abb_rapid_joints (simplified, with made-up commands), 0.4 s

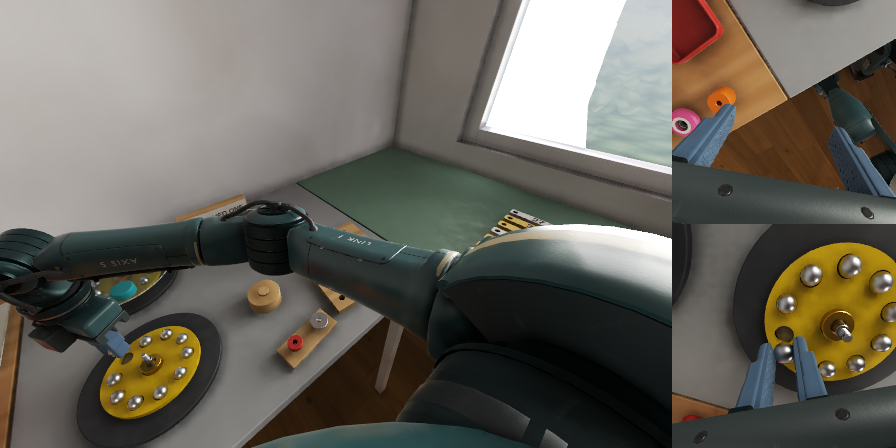R joints 77 -8 -79 58 -108 93 117, 500 93 63, 1 0 -100, -80 -59 -1, 18. L joints 111 69 -96 137 -74 94 -155, 300 240 185, 0 0 -100, -69 -72 1, 88. Torso joints 348. Base. Head -41 38. Camera 95 -56 489, 60 -52 -61, -65 -76 0
T_ROB_R: MoveAbsJ [77.2,-7.6,-79.2,57.8,-107.7,93.0,117.1], v10, fine, tool0;
T_ROB_R: g_MoveTo 18.4;
T_ROB_L: MoveAbsJ [111.3,68.8,-96.2,137.0,-74.4,93.6,-155.4], v10, fine, tool0;
T_ROB_L: g_MoveTo 88.4;
Set_torso [347.6];
Set_base [0.0,0.0,0.0];
Set_head [-40.6,37.7];

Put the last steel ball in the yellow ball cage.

T_ROB_R: MoveAbsJ [75.8,-7.5,-80.2,57.2,-108.4,91.5,116.6], v50, fine, tool0;
T_ROB_R: g_MoveTo 13.2;
Set_base [-0.1,0.1,0.0];
